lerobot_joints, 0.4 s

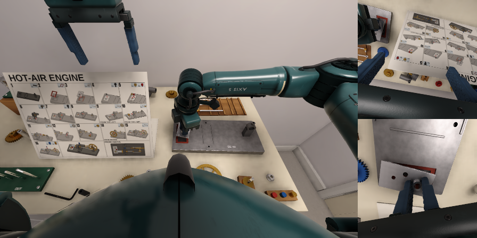R joints 86 21 -96 105 -98 80 -25, 404 -18 66, 4 5 -100, -94 -33 -5, 17. L joints 118 39 -87 100 -64 106 -115, 409 158 335, 0 0 -100, 0 100 0, 110. Torso joints 379. Base. Head 0 50. Camera 106 0 483, 64 0 -77, 0 -100 0
{"right_j1.pos": 85.7, "right_j2.pos": 21.4, "right_j3.pos": -96.3, "right_j4.pos": 104.9, "right_j5.pos": -97.9, "right_j6.pos": 80.3, "right_j7.pos": -25.1, "right_grip.pos": 15, "left_j1.pos": 117.9, "left_j2.pos": 39.5, "left_j3.pos": -87.0, "left_j4.pos": 100.3, "left_j5.pos": -64.3, "left_j6.pos": 105.8, "left_j7.pos": -114.8, "left_grip.pos": 100, "t1.pos": 379.3, "forward.pos": 0.0, "left.pos": 0.0, "turn_left.pos": 0.0, "pan.pos": 0.1, "tilt.pos": 50.1}

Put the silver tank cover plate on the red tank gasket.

{"right_j1.pos": 84.3, "right_j2.pos": 20.2, "right_j3.pos": -97.9, "right_j4.pos": 104.5, "right_j5.pos": -99.8, "right_j6.pos": 78.7, "right_j7.pos": -32.9, "right_grip.pos": 0, "left_j1.pos": 117.9, "left_j2.pos": 39.5, "left_j3.pos": -87.0, "left_j4.pos": 100.3, "left_j5.pos": -64.3, "left_j6.pos": 105.8, "left_j7.pos": -114.8, "left_grip.pos": 100, "t1.pos": 379.3, "forward.pos": -0.2, "left.pos": 0.0, "turn_left.pos": 0.0, "pan.pos": 0.1, "tilt.pos": 50.1}
